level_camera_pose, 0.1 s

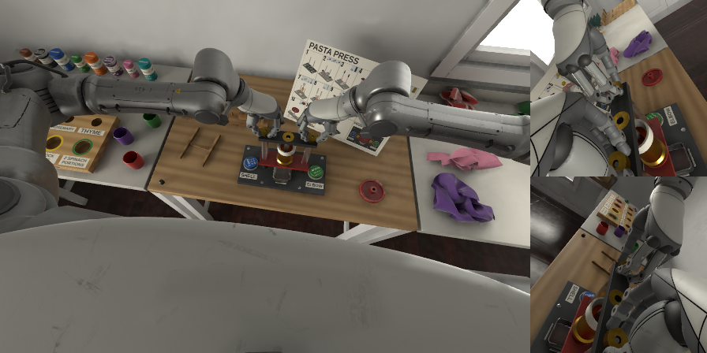R 139 535 363, 1 100 -1, -94 1 35, 18, tips 16 35 133, 26 67 134, 6 71 135, -11 44 66. L -2 537 381, -1 100 0, -99 -1 -15, 16, tips 16 -36 133, 25 -65 134, 5 -71 134, -11 -43 68. Base. Head 9 66. Camera 1581, 0 91 41, 100 0 0
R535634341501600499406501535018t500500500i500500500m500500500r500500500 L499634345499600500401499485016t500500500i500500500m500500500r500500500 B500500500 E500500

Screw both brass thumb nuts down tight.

R534634341500600500433500574003t502523492i498491498m500486495r500500499 L499634347500600500405500531000t501479492i499508497m500512496r500500498
